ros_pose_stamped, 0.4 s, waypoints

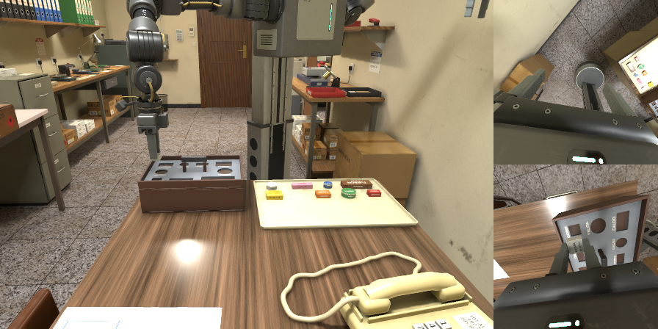R 199 -721 177, 0 0 -100, -83 56 1, 27. L 538 376 567, 0 0 -100, 0 -100 0, 110. Base. Camera 1045 -1031 489, -74 56 -37, 60 80 0
right_pose: {position: {x: 0.1987, y: -0.7210, z: 0.1767}, orientation: {x: 0.467, y: -0.884, z: -0.003, w: 0.001}}
right_gripper: {position: 0.0271}
left_pose: {position: {x: 0.5382, y: 0.3763, z: 0.5669}, orientation: {x: -1.000, y: 0.000, z: 0.000, w: 0.000}}
left_gripper: {position: 0.1100}
base: {forward: 0.0000, left: 0.0000, turn_left: 0.000}

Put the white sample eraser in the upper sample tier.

right_pose: {position: {x: 0.1968, y: -0.7239, z: 0.1767}, orientation: {x: 0.467, y: -0.885, z: -0.002, w: 0.002}}
right_gripper: {position: 0.0188}
left_pose: {position: {x: 0.5384, y: 0.3767, z: 0.5667}, orientation: {x: -1.000, y: 0.000, z: 0.000, w: 0.000}}
base: {forward: 0.0000, left: -0.0001, turn_left: 0.001}
